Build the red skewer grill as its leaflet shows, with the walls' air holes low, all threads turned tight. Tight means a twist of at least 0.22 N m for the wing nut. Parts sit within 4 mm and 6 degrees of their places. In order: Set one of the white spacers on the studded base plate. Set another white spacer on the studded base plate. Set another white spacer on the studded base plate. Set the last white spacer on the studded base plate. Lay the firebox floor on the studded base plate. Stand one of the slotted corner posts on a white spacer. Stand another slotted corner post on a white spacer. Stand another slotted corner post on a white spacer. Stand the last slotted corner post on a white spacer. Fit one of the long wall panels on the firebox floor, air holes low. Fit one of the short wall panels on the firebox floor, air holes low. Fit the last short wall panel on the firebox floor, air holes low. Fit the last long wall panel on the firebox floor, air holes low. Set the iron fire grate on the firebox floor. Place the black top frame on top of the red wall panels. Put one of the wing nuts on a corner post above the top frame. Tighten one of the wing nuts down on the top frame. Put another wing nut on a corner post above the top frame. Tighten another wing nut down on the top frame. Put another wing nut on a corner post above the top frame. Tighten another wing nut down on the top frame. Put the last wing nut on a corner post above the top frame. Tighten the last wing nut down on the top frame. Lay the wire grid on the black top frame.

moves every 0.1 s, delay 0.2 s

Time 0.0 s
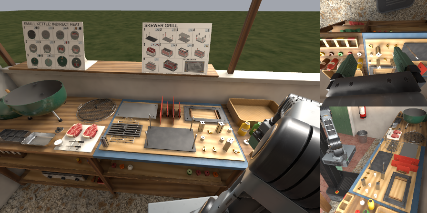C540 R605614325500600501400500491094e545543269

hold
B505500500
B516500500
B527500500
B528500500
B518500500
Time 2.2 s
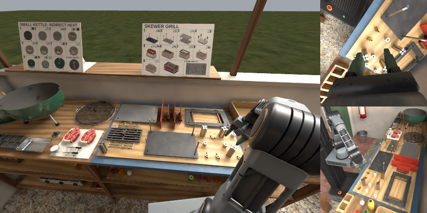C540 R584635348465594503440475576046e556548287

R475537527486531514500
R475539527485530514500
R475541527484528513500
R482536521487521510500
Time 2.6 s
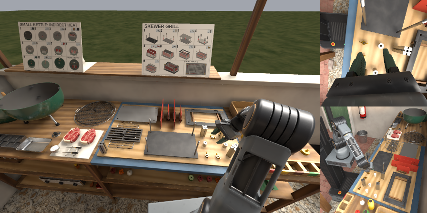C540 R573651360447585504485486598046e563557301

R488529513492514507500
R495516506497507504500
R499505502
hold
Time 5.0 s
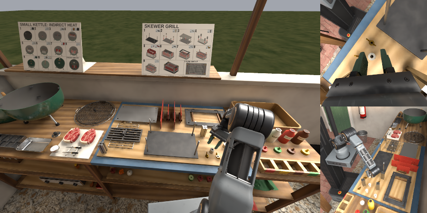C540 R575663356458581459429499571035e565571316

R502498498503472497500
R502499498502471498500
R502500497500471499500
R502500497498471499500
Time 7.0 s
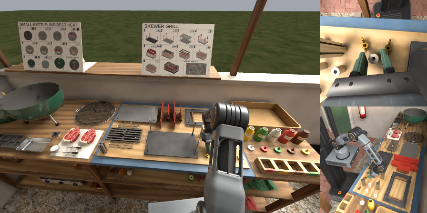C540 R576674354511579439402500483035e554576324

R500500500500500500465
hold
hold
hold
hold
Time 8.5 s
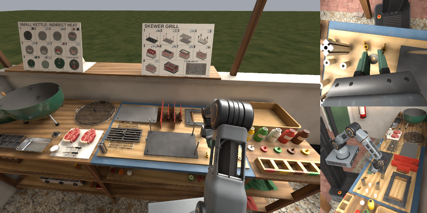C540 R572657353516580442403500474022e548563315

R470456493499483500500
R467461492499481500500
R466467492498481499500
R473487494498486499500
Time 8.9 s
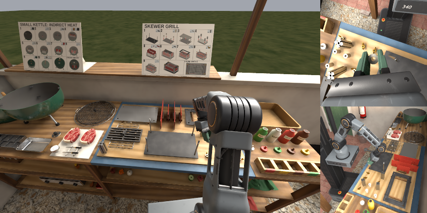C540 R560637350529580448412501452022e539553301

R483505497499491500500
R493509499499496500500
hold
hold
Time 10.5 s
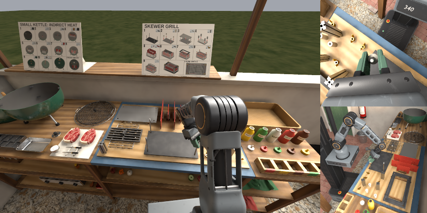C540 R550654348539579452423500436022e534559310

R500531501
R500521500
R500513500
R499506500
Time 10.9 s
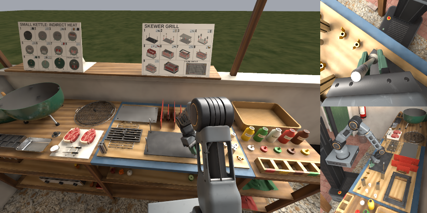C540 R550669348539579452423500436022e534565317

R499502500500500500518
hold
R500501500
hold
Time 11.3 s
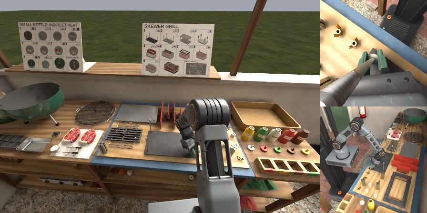C540 R550671348540579453423500436022e533566318

hold
hold
R500499500
hold
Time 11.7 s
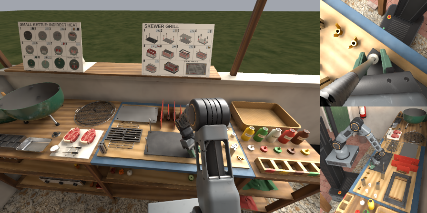C540 R550671348539579453423500436040e533566318

hold
hold
R495490506
R490479513
R486467520501501500500
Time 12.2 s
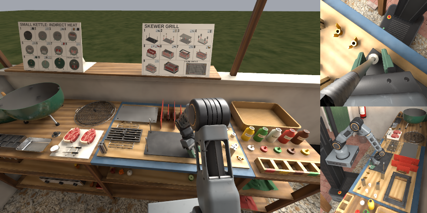C540 R549670349539579452423500436040e533566318

R486459525501503500506
R492454528502506501500
R503455528503510501500
R522465523503516502500
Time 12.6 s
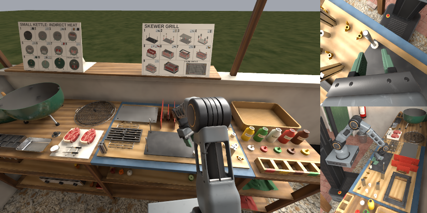C540 R544653359537580453420501440040e532563315

R538476516503520502500
R550490508503522502500
R555499503503523501500
R556507499501523501500
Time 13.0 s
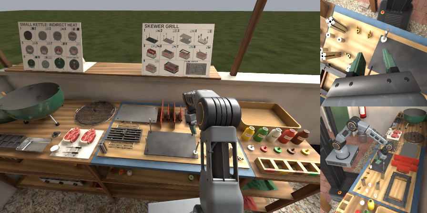C540 R558642366521583449407500463046e541563316

R556511497500521501500
R555514495499520501500
R554515494499520500500
R554518493497519500500
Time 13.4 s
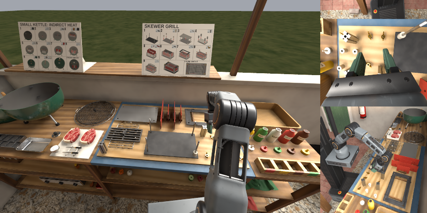C540 R582646365502584445400499495046e556570319

R553520492497518500500
R550523492496517500500
R545525493496515500500
R533526495497511500500
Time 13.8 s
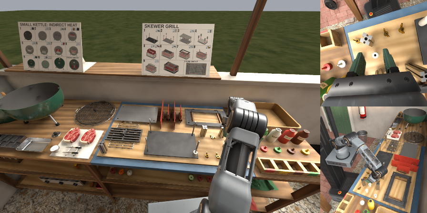C540 R605654362485581443403499523046e572584322

R520523496498507500500
R508513498
hold
hold
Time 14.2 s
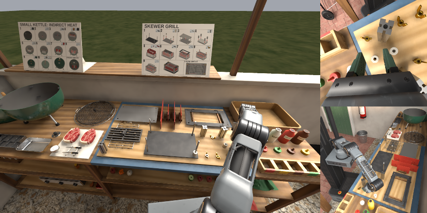C540 R615663360478579443406499535046e580596323

hold
hold
hold
R499510501
R499520501500500499500
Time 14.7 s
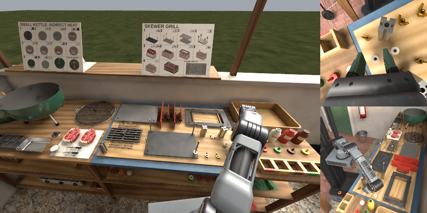C540 R615663360478579443406499534046e580596323

R500524501
R500521500
R500514500
hold
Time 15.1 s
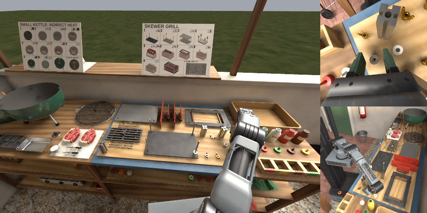C540 R615672360479579443406500534046e580601324

hold
R500499500500499500460
R500500500500499500460
R500500500500500500460
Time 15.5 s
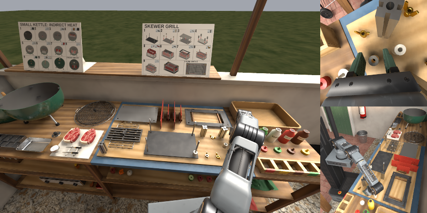C540 R615673360480579442406500533046e580602324

hold
R500500500500500500462
hold
hold
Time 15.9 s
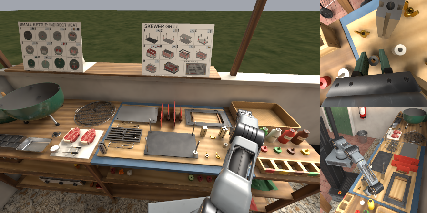C540 R615673360479579443406500534023e580602324

hold
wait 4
R500487500
R498474500500499500500
R487464504503493500500
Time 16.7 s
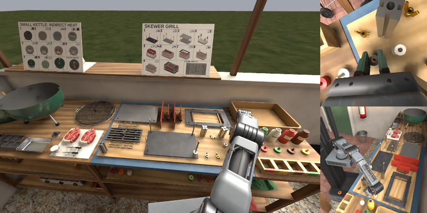C540 R615672360479579442406500534022e580601324

R474461509505485500500
R463461513507478500500
R458465515507474500500
R455469516505472500500
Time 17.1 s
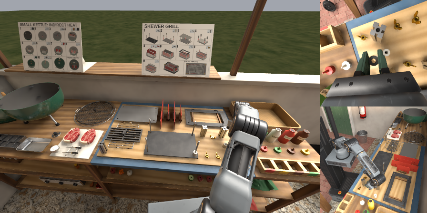C540 R605656364491583445401499514022e571584322

R454471516504471499500
R453472517503471499500
R453472517501471498500
R453475517498471497500
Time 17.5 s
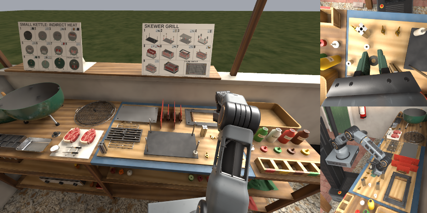C540 R585643371515587452404500471022e555570319

R453477517497471497500
R454481517495471497500
R456485516494473496500
R465496512494479496500
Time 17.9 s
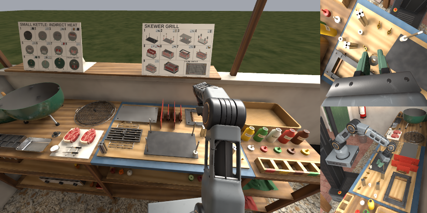C540 R565633378538583460426502433022e540565317

R477505509496486497500
R490506505498493499500
R497502501
hold
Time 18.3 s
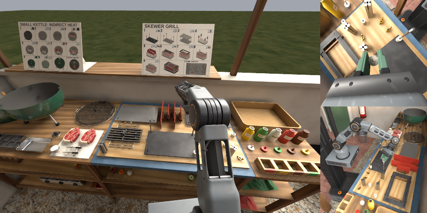C540 R554633382551579465443500418022e534567319

R500500500
R500501500
R501505500500501499500
R501510500
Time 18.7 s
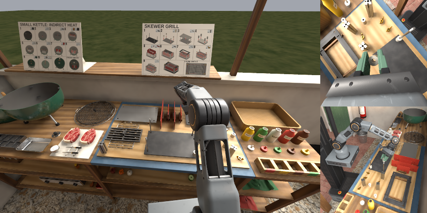C540 R554633382550579465443500418022e533567319

R500512501
R500511500
R500516500
R500525500
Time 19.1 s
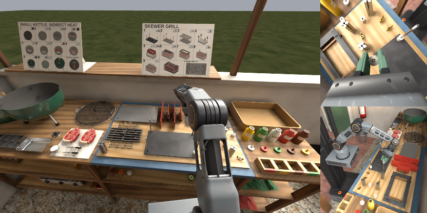C540 R554638382551579465442501418022e533568320

R500534500
R500539500
R500541500
R500541500
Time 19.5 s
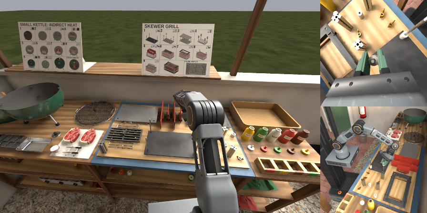C540 R554651382551579465442501418022e533573324

R500537500
R500532500
R500522500
R500514500
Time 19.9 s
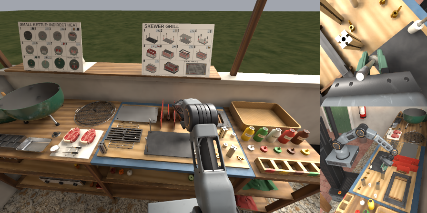C540 R554667382551579465442501418022e533581329

hold
R500501500500500500518
hold
hold
hold
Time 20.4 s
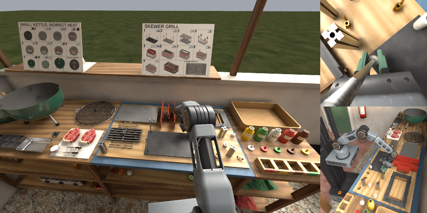C540 R554670382551579465442501418022e533583330

hold
hold
R500500500
hold
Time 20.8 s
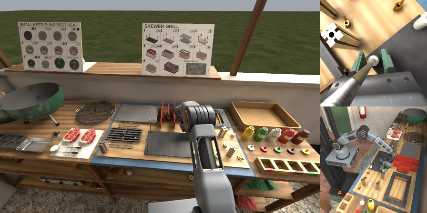C540 R554671382551579465442501418040e533583330

hold
R494490504
R487478509
R480464514
R479454517500498500495
R484447515500496501500
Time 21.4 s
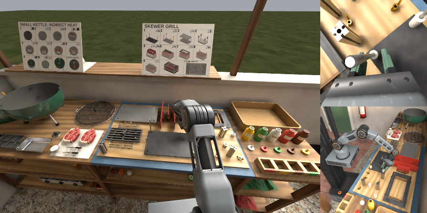C540 R549662386551579465442501418040e531581329

R496446509500494501500
R516453498500491501500
R534463488500488501500
R546476481501487501500
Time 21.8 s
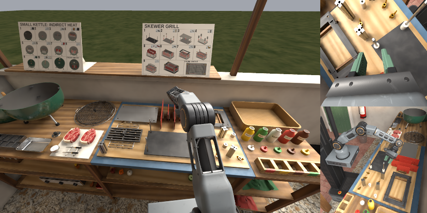C540 R548640389553579470450500413035e530573324

R552487476501487501500
R554497474500487500500
R554503474500488499500
R553509474500489499500
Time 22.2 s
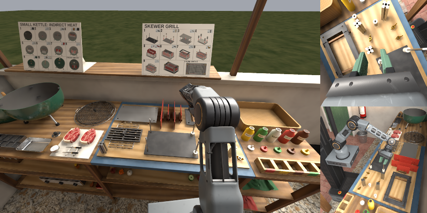C540 R569634380557580482468501405035e538559311

R552515474500489499500
R549524475499490499500
R544533478499491499500
R532544484500493499500
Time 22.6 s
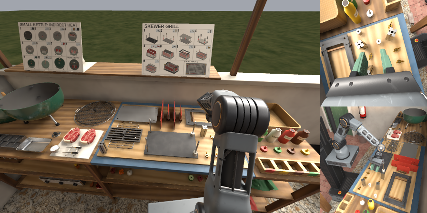C540 R591640369560579491484501401035e546554304

R519550490500496499500
R508546496
R502535499
R500518500
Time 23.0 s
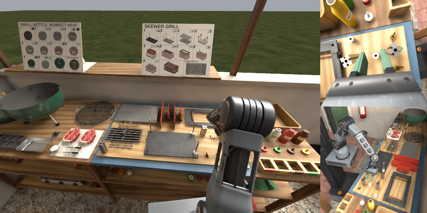C540 R601659364562579494491500400035e552560309

hold
hold
R500500500
R500502500
R500510500
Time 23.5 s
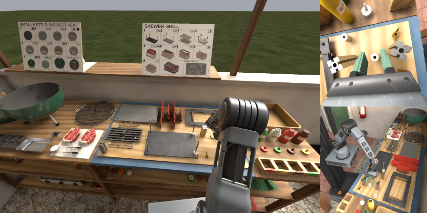C540 R601664364562578495491501400035e553562312

R500518500501499500500
R500522501
R500521500500500500500
R500513500
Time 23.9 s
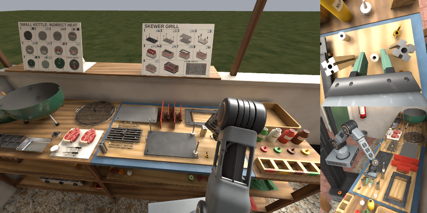C540 R601669364562578496491501400035e554565315

R500505500
hold
hold
R500500500500500500465
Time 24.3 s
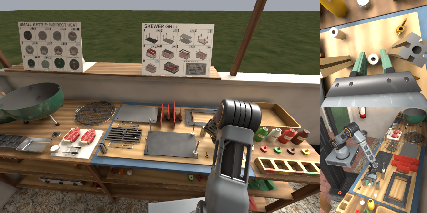C540 R601674364562578495491501400035e555567317

hold
hold
hold
hold
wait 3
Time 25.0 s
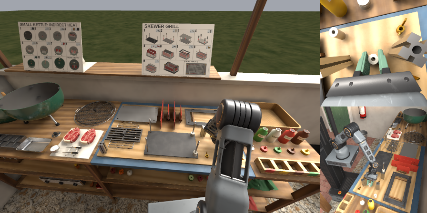C540 R601674364562578495491501400023e555567317

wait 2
R500487500
R500472500
R499461500
R497459500
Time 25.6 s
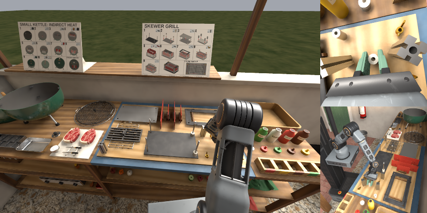C540 R601668364562578496491501400022e554564314

R483462499500497501500
R467467497500494501500
R452473497499491502500
R444479496499490502500
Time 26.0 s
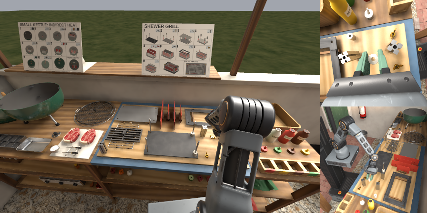C540 R594652363561579499496502400022e548555304

R440482496500489502500
R439483496500489502500
R439485496499489502500
R438487496499488502500
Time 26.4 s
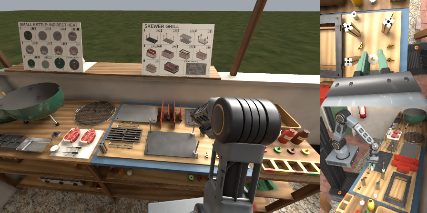C540 R569643362559581508512501401022e538548293

R438487496500488501500
R438487496500488501500
R437489496500488500500
R437490496500488500500
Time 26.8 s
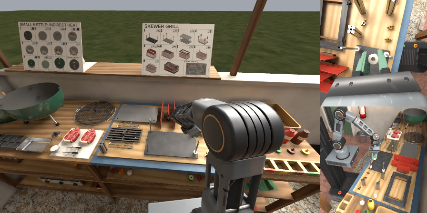C540 R542637360555581518529501404022e531545285

R437490496501489500500
R437490497501489500500
R436492497501488499500
R436494496500488499500
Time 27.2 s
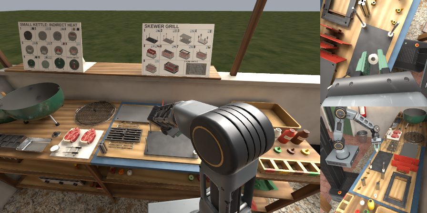C540 R515632358552581528545502411022e525546283

R437496496501488499500
R440500497501489498500
R451506498501491498500
R467511499501494499500
